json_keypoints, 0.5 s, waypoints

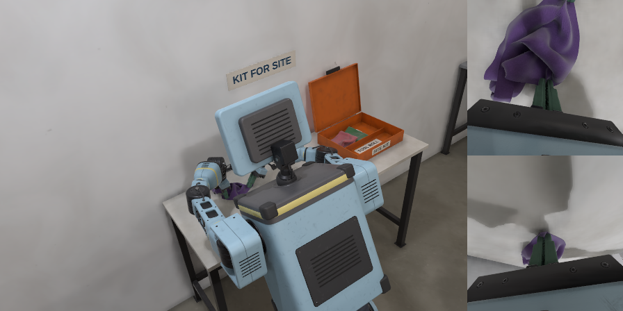R 625 -114 18, 2 57 -82, -100 4 0, 2. L 632 23 14, -1 -9 -100, -100 6 0, 2. Base. Camera -682 540 1213, 75 -34 -56, -49 -86 -13
{"right": {"points": [623.0, -182.4, 116.7, 636.5, -114.6, 18.0, 614.4, -113.7, 18.1]}, "left": {"points": [632.7, 33.3, 133.8, 620.4, 23.5, 14.3, 642.7, 22.1, 14.2]}, "base": [0.0, 0.0, 0.000]}

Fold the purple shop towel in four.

{"right": {"points": [622.9, -172.4, 153.9, 633.2, -115.9, 48.0, 613.2, -115.5, 48.2]}, "left": {"points": [629.4, 50.7, 163.1, 616.5, 28.0, 45.5, 636.5, 27.3, 45.2]}, "base": [-0.1, -0.2, 0.000]}
